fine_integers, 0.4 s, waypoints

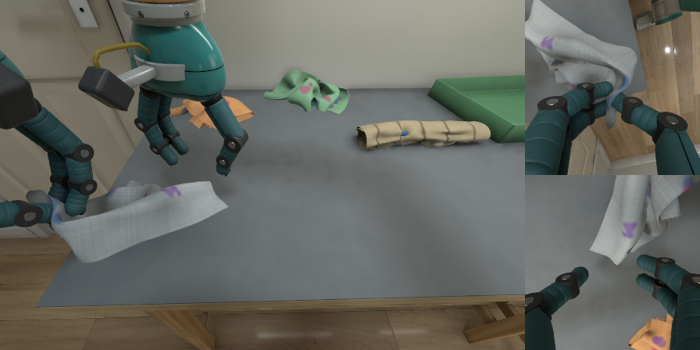R 402 81 87, 2 5 -100, 37 93 5, 52, tips 0 -35 146, 12 34 147, -12 34 147. L 310 192 104, 1 0 -100, -94 34 -1, 0, tips 0 6 142, 12 -8 145, -12 -7 144. Base. Head 0 45. Camera 189 0 266, 71 0 -71, 0 -100 0
40171,8145,8703,5822,30755,784,5181,0,-3501,14571,1151,3378,14667,-1151,3402,14663,31046,19241,10371,-18094,25642,-77,0,0,553,14240,1151,-772,14489,-1152,-722,14429,0,0,0,-18,7854

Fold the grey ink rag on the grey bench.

39621,9045,5374,3849,31051,930,4259,0,-2998,14520,1151,2977,14663,-1152,2986,14661,31051,19241,10369,-18103,25638,-78,0,0,-726,13535,1151,308,13985,-1152,268,14011,8,-19,-1,-48,7836
